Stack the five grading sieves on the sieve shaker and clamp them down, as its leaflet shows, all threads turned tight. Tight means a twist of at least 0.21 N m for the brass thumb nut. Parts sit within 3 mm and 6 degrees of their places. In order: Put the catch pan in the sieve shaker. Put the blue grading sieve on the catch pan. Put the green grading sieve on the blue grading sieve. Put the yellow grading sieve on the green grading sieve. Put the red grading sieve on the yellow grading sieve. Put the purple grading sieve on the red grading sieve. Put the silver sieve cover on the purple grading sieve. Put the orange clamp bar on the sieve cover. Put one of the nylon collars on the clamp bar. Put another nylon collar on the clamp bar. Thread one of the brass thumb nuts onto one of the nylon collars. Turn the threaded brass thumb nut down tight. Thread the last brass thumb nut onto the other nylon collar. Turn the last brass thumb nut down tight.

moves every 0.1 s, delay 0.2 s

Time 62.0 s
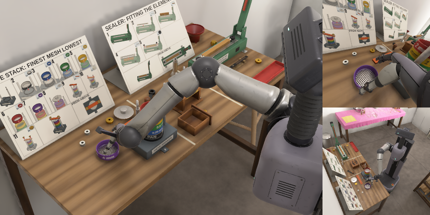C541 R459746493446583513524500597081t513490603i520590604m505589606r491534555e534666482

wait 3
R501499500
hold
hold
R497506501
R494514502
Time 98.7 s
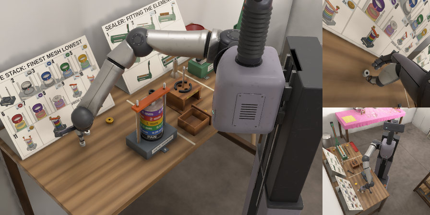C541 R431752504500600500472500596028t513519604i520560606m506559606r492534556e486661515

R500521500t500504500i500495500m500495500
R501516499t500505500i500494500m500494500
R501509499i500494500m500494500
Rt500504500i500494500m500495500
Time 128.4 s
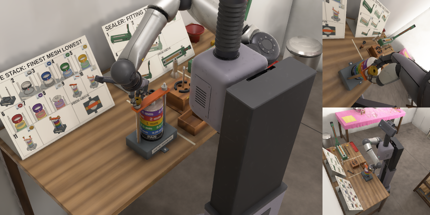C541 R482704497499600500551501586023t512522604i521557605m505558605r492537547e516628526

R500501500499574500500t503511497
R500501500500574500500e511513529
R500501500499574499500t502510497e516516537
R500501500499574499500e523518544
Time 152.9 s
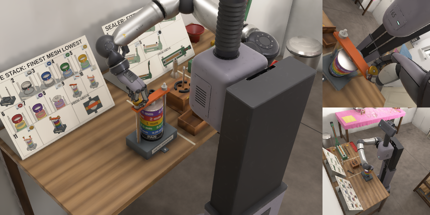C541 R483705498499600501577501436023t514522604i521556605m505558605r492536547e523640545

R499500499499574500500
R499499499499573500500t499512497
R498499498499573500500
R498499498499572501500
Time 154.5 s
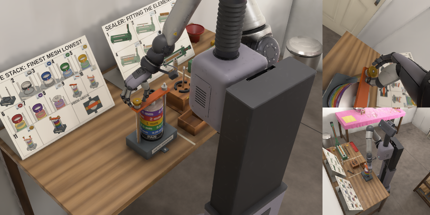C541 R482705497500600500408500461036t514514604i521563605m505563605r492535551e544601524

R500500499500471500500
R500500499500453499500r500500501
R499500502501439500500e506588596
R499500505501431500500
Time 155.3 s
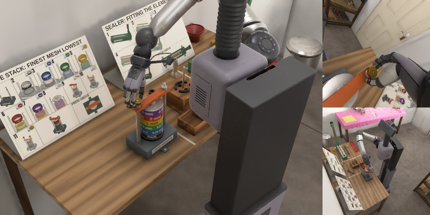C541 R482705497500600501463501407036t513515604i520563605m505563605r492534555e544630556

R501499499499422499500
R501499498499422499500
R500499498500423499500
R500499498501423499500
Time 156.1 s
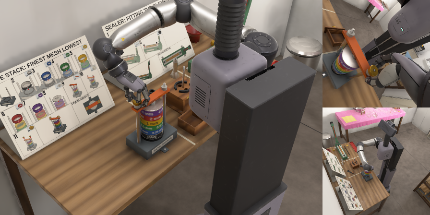C541 R482705498499600499595500468036t513515604i520563605m505563605r492534555e519648543

R501499500502423500500
R501499500501423499500
R501499500501423499500
R500499500501423499500
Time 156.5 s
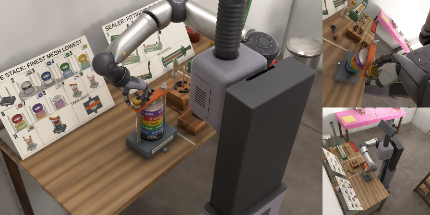C541 R482705497499600500588501548036t513515604i520563605m505563605r492534555e514640532

R500499499501423500500
R500499499501423500500
R501499499501423500500
R501499500501423500500
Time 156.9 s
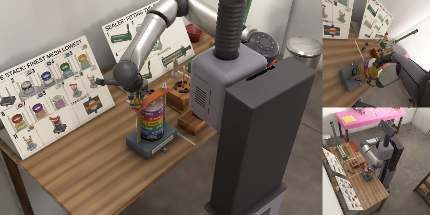C541 R482705498499600500525501597036t513515604i520563605m505563605r492534555e516635532

R501499500501425500500t500504500i500496500m500496500
R501499499501432500500m500495500
R501499499501443500500t500504500i500496500
R501499499501461500500t500499500i500496500m500495500
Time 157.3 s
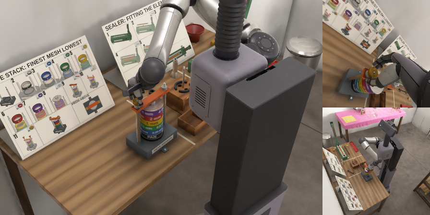C541 R482705498500600499447500585035t513515604i520563605m505563605r492534555e524630540

Rt499500500i500501500m501500500
Rt500504500i500499500m500499500r500500499
Rt500511498i500496499m500496498r500500497
Rt501515497i499493499m500494498
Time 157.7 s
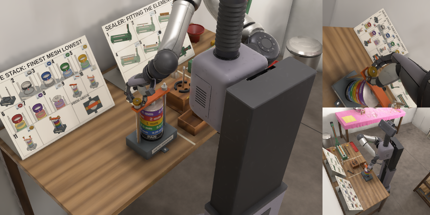C541 R482705498500600500413500549028t513517604i520558605m505557605r492534555e533629548

hold
R499500500500503500500t501513497i499494499m500493498r500500498
R499500500500514500500t501513497r500500498
R499500500499528500500r500500498
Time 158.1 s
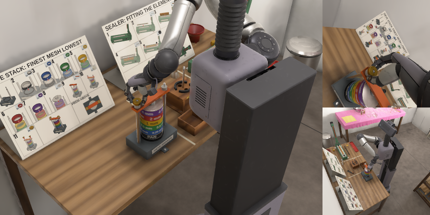C541 R483705498500600500412500547024t513520604i519556605m505557605r492534553e533629548

R499500500499546500500t501514497r500500498
R499500500500560500500
R499500499500569500500r500500498
R500500499501573500500
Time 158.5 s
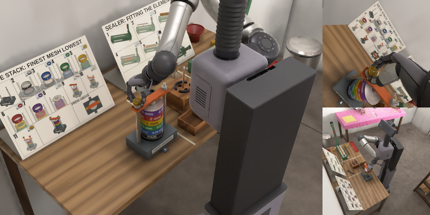C541 R482705498500600499425500566023t512520604i519556605m505556605r492534550e529629545

R500500499501575500500
R500500499501575499500t504515496i500496499r500501499e478508471
R500500499500575500500
R500500499500575500500
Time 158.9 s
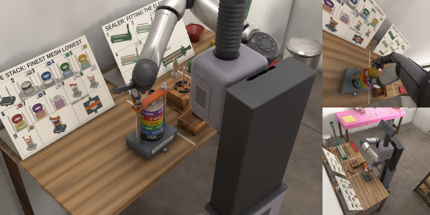C541 R482705498499600499489501599023t511520604i519555605m505556605r492534548e519631534

R499500499500576500500
R499500500500576500500t504513497r500501499
R499500499500576500500
R499500500500576500500
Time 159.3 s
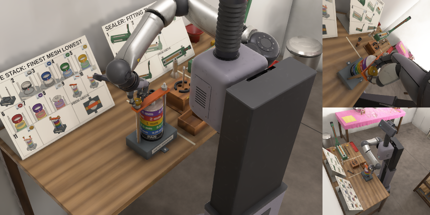C541 R483705498499600500563501578023t512521604i520556605m505557605r492535548e514634529

R499500500500576500500
R499500500499576500500t503512497i499493498
R499500500499576500500e524507538
R499500500499577500500e531507543
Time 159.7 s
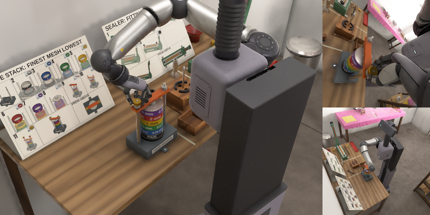C541 R483705498499600501600501509023t513521604i520557605m505557605r492536547e515638533

R499500501499577500500e538510547
R499500500499575500500
R499500500499568500500e543507540
R499500500499559500500
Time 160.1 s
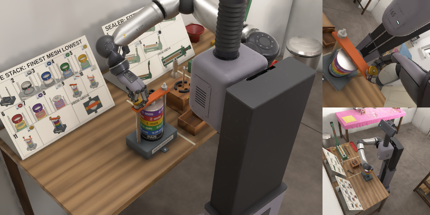C541 R483705497499600501576501435023t514521604i521557605m505557605r492536547e523640545

R499500500498550500500
R499499500499545501500
R499499500499542501500
R499499500499540501500t502510498i498494499
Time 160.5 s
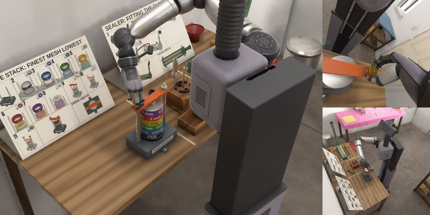C541 R483705498500600501520501402023t513521604i521557605m506557605r492536547e535640555

R499500500499540500500t503511497i498494498
R499500500499540500500t503512497i498493498
R499500500500540500500
R499499499500539500500t504510498i499495499m499495499
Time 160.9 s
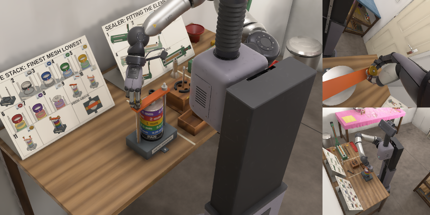C541 R483705498500600500476500403023t512521604i521557605m506557605r492536547e543634557

R500499499500539500500t502503500i500498500m500499500
R501499499500537500500t501499500i500501500m500502500
R501499499500528500500t503498500i500502500m501504500
R501500499500517501500t503497500i500503500m500505500
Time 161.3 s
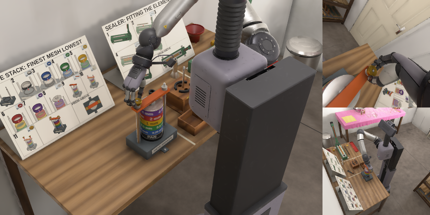C541 R482705498500600500439500421023t509521604i521557605m505555605r492536547e546620551

Rt501496500i500504500m500505500
Rt501496500i500504500m500504500r500499504
Rt501498500m500503500r500498505
Ri499502500r500498506
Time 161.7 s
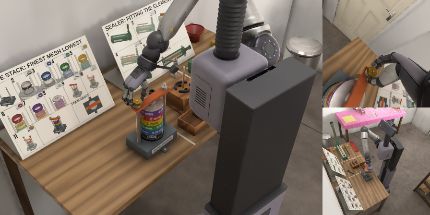C541 R482705497500600500422500438031t511517604i521560605m506561605r492536547e546610541

R500499499500498500500r500499505
R500499498500489499500
R500499498500477499500
R500499499500463500500r500500501
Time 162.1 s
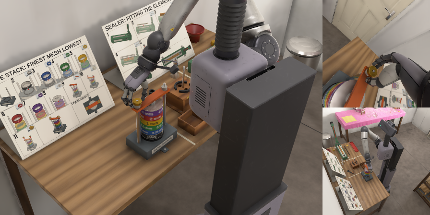C541 R482705498500600500421499438036t512515604i520563605m506563605r492534553e546610540

R500500501500452500500t500504500i500496500m500496500
R500500502500451501500t500505500i500495500
R500500502500456500500i500495500m500495500
R500499500500470500500t500499500i500495500m500495500
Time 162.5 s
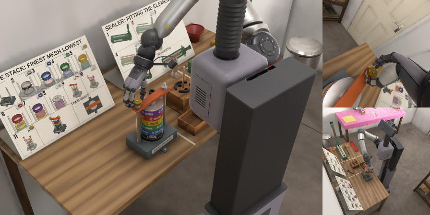C541 R482705497500600500445500417035t512516604i520563605m506563605r492534555e546623553

Ri500495500m500495500
Ri501500500m500495500
Rt501504499i500497499m500499499
Rt502516497i499493498m499495498r500500498
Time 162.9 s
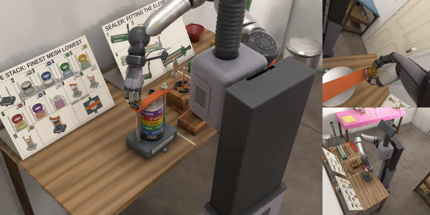C541 R482705497500600500480500402027t512517604i520557606m506557605r492534555e543636558

Rt502525493i498487496m499490495
R500500500500503500500t502519495i498490497m500491496r500500497
R500499499500507500500i498489497m500490496
R500499499500512500500m500491497r500500498
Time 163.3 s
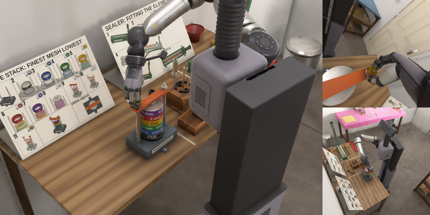C541 R482705497500600500482500402022t512521604i520556605m505556605r492534554e543637558

R500499499500515500500r500500498
R500500499500517500500r500500498
R500500499500518500500t504521494i499488497m500489496r500500498
R500500499500519500500t505523492i498487496m500488495r500500498
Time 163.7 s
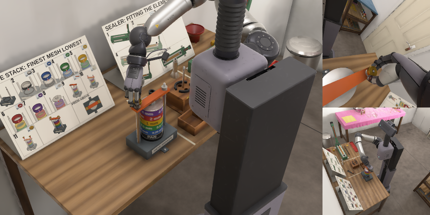C541 R482705497500600500472500404022t511521604i520556605m505555605r492534551e544634558

R500499500500519500500t506526490i498486495m499487494r500501498
R500500500500519500500m499486494
R500499500500519501500t509526491r500501499
R499499500500519500500i498487496r500501499
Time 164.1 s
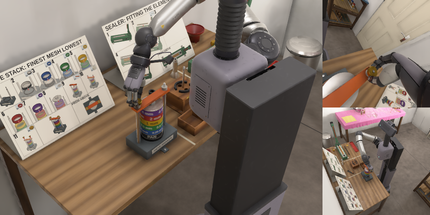C541 R483705497500600500455500411021t508521604i520555605m506556605r492534549e546629556

R500499500500519500500
R500500500500519500500t512526491m498486494r500501499
R500499500500519500500
R500500500500517500500t513526491
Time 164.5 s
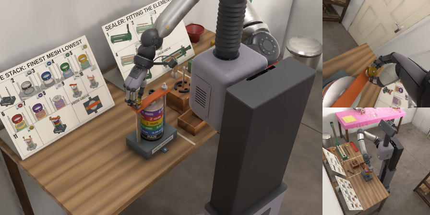C541 R483705497500600500440500420021t507521604i521554605m507556605r492535548e547621552

R500500499500514500500
R501500499500510500500t514526490i496487495
hold
hold
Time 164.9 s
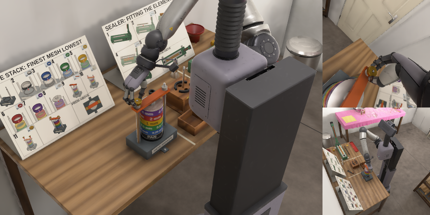C541 R482705498500600500425500434020t507522604i521554605m505554605r492536547e546613544

hold
Rt515526490i498485495m500489495
hold
Rt511520494i498488497m500491497
